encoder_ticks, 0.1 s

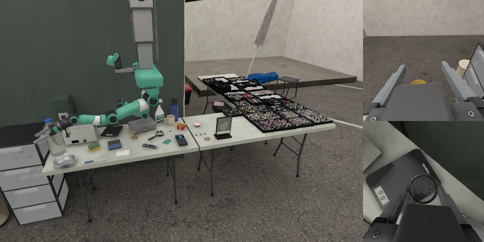R joints 6 -1 132 159 111 -143, 289 -312 854, 27 -37 -89, -81 -58 0, 63. L joints 12 68 40 0 -38 0, 738 356 1120, 92 19 -34, 21 -98 0, 80. Torso joints 250. Base. Camera 161 1670 1814, -23 -86 -46, -97 26 0
2115,2031,3553,3855,3306,424,63,2185,2820,2506,2048,1612,2047,80,250,0,0,2048

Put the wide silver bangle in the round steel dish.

2140,2003,3628,3874,3335,354,54,2184,2820,2506,2047,1613,2048,80,250,0,0,2048
